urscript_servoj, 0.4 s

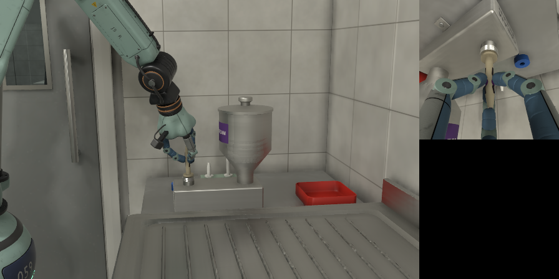R joints -24 11 124 43 21 -137, 396 259 135, 22 41 -88, -55 80 23, 8, tips 0 -12 146, 11 7 146, -10 6 146. Torso joints 278. Base. Camera 459 -824 412, 0 98 -21, 100 0 -1
servoj([-0.4182, 0.1996, 2.1584, 0.7467, 0.3609, -2.3875])
rq_move(240)
set_thumb([0.000, -0.012, 0.146])
set_index([0.011, 0.007, 0.146])
set_middle([-0.010, 0.006, 0.146])
set_torso([0.278])
set_base([0.000, 0.000, 0.0000])

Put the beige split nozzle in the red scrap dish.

servoj([-0.4186, 0.1899, 2.1559, 0.7280, 0.3693, -2.3671])
rq_move(255)
set_thumb([0.000, -0.004, 0.142])
set_index([0.001, 0.001, 0.140])
set_middle([-0.001, 0.001, 0.141])
